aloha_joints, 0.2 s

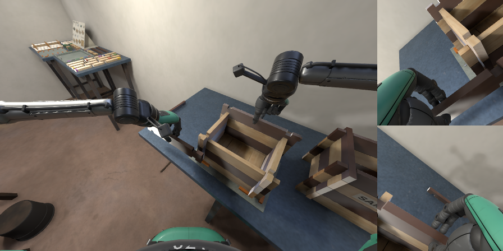R joints 121 60 -115 124 66 -90 104, 459 -247 194, -2 3 -100, 75 -66 -4, 19, tips 15 29 124, 24 63 126, 6 63 125, -9 40 59, -21 38 54. L joints 100 54 -102 128 62 -53 44, 417 63 135, 0 1 -100, -77 63 0, 9, tips 15 -34 124, 23 -58 125, 6 -57 125, -9 -40 60, -21 -38 55. Torso joints 295. Base. Head 0 41. Camera 116 0 503, 70 0 -71, 0 -100 0
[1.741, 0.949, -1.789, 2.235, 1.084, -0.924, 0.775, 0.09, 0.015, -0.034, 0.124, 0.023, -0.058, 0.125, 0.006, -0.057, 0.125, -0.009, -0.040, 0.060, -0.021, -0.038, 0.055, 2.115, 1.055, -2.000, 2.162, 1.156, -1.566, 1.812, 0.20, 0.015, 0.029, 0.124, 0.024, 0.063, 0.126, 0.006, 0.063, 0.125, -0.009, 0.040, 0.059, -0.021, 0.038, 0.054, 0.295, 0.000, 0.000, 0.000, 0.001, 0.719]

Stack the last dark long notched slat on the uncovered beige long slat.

[1.804, 0.887, -1.709, 2.344, 1.135, -1.052, 0.903, 0.00, 0.017, -0.055, 0.116, 0.022, -0.049, 0.122, 0.005, -0.046, 0.120, -0.009, -0.040, 0.061, -0.020, -0.038, 0.055, 2.143, 1.058, -1.965, 2.152, 1.198, -1.598, 1.780, 0.29, 0.015, 0.025, 0.124, 0.024, 0.069, 0.126, 0.006, 0.067, 0.125, -0.009, 0.039, 0.062, -0.021, 0.039, 0.058, 0.296, 0.000, 0.000, 0.000, 0.000, 0.718]
